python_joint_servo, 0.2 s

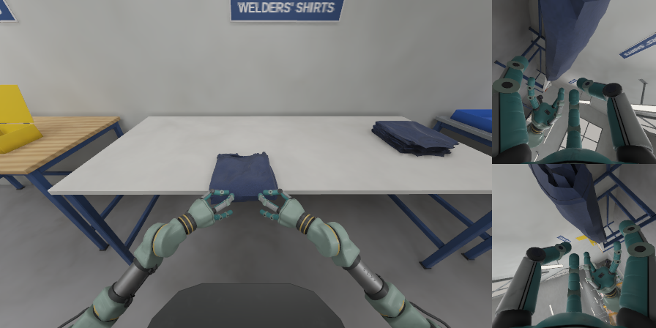R joints 17 32 -30 123 -152 34 59, 525 -66 53, 72 69 -7, -64 63 -44, 56, tips 0 -13 147, 70 40 147, -12 7 147. L joints 14 29 -26 123 -151 38 52, 525 65 53, 73 -68 -8, 64 64 43, 57, tips 0 14 147, 71 -41 147, -12 -7 147. Torso joints 264. Base. Head 0 36. Camera 112 0 496, 81 0 -58, 0 -100 0
right.servo_j([0.289, 0.566, -0.523, 2.139, -2.650, 0.595, 1.023])
right.gripper.move(0.056)
right.move_thumb(0.000, -0.013, 0.147)
right.move_index(0.070, 0.040, 0.147)
right.move_middle(-0.012, 0.007, 0.147)
left.servo_j([0.250, 0.502, -0.450, 2.150, -2.628, 0.671, 0.910])
left.gripper.move(0.057)
left.move_thumb(0.000, 0.014, 0.147)
left.move_index(0.071, -0.041, 0.147)
left.move_middle(-0.012, -0.007, 0.147)
torso.move(0.264)
base.move(0.000, 0.000, 0.000)
head.move(0.001, 0.622)

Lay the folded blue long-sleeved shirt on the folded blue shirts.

right.servo_j([0.338, 0.549, -0.529, 2.065, -2.581, 0.578, 0.970])
right.move_index(0.071, 0.041, 0.147)
left.servo_j([0.309, 0.506, -0.469, 2.074, -2.568, 0.639, 0.891])
left.move_index(0.071, -0.041, 0.146)
head.move(0.002, 0.622)
